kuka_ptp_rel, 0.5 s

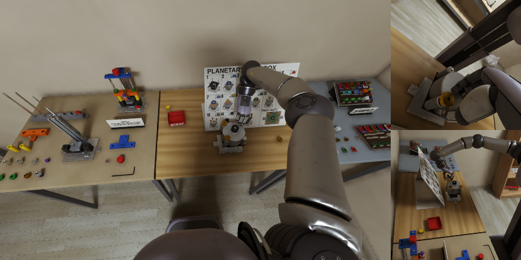R joints 97 29 52 47 136 103 26, 512 -232 134, 0 0 -100, -96 27 -1, 18, tips 12 18 105, 13 61 106, 6 37 62, -8 34 55. Torso joints 809. Base. Camera 122 -6 669, 55 -4 -83, -7 -100 0

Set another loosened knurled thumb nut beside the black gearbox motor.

PTP_REL {A1 0.82, A2 5.59, A3 0.88, A4 5.04, A5 4.90, A6 -8.06, A7 15.02}
GRIP(17.6)
